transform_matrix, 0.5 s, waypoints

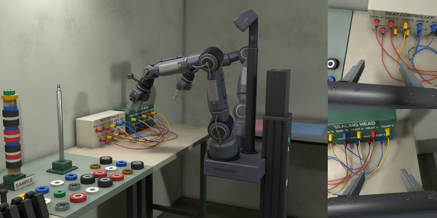R 488 -236 211, 50 0 -87, 0 -100 0, 80. L 490 298 210, 50 0 -87, -1 -100 0, 80. Base. Camera -506 1948 526, 44 -88 -16, -90 -45 0
right matrix: 0.867 -0.003 0.499 0.488 -0.004 -1.000 0.001 -0.236 0.499 -0.002 -0.867 0.211; gripper: 0.080
left matrix: 0.867 -0.008 0.498 0.490 -0.008 -1.000 -0.004 0.298 0.498 -0.001 -0.867 0.210; gripper: 0.080
base: 0.000 0.000 0.000

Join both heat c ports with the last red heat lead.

done
